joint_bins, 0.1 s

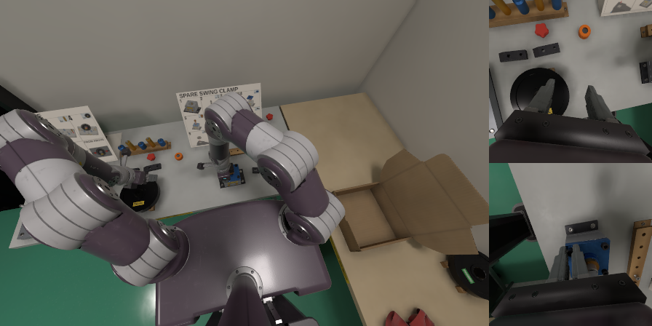R joints -34 43 35 92 3 10 121, 350 11 96, -1 0 -100, 100 0 -1, 12. L joints 35 29 38 104 104 19 22, 397 339 165, 36 -14 -92, -35 -94 0, 60. Torso joints 906. Base. Camera 5 -10 902, 45 -10 -89, -20 -98 0

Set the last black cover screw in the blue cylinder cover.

128 129 126 129 125 129 166 0 128 128 128 128 128 128 128 163 128 128 128 128
